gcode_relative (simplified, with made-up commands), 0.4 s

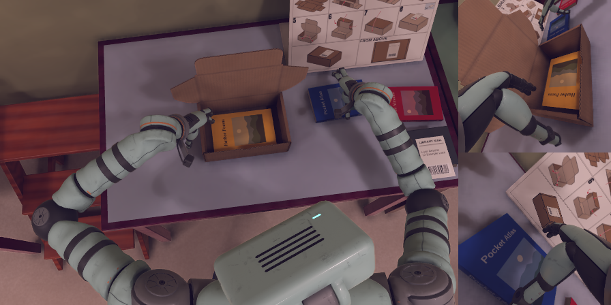R 637 -228 33, 1 0 -100, 99 14 1, 81, tips 13 -31 89, 18 110 90, 3 111 91. L 503 178 137, 1 -1 -100, -77 64 -1, 79, tips 13 7 104, 18 -84 106, 4 -85 105. Base. Camera 135 84 1084, 31 2 -95, -3 -100 -3

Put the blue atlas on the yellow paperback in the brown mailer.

T1 G91 G1 X-0.8 Y0.4 Z-21.0
T2 G91 G1 X0.0 Y0.0 Z0.0 A0.0 B0.0 C0.0 S79.9
